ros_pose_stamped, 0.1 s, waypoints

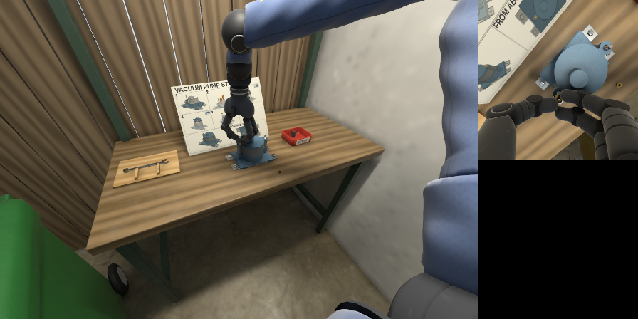R 693 -147 108, 0 1 -100, -64 -77 -1, 0, tips 0 -12 158, 15 12 161, -15 6 159. Base. Head -13 39. Camera 139 -24 473, 76 -17 -63, -22 -98 0
pose: {position: {x: 0.6931, y: -0.1466, z: 0.1079}, orientation: {x: -0.940, y: 0.341, z: 0.003, w: 0.004}}
gripper: {position: 0.0000}
thumb: {thumb_x: 0.0000, thumb_y: -0.0119, thumb_z: 0.1580}
index: {index_x: 0.0152, index_y: 0.0123, index_z: 0.1611}
middle: {middle_x: -0.0152, middle_y: 0.0058, middle_z: 0.1587}
base: {forward: 0.0000, left: 0.0000, turn_left: 0.000}
head: {pan: -0.223, tilt: 0.680}

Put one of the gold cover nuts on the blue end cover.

pose: {position: {x: 0.6934, y: -0.1464, z: 0.1045}, orientation: {x: -0.940, y: 0.341, z: 0.002, w: 0.005}}
thumb: {thumb_x: 0.0000, thumb_y: -0.0111, thumb_z: 0.1581}
index: {index_x: 0.0152, index_y: 0.0064, index_z: 0.1571}
middle: {middle_x: -0.0152, middle_y: 0.0060, middle_z: 0.1588}
head: {pan: -0.214, tilt: 0.679}
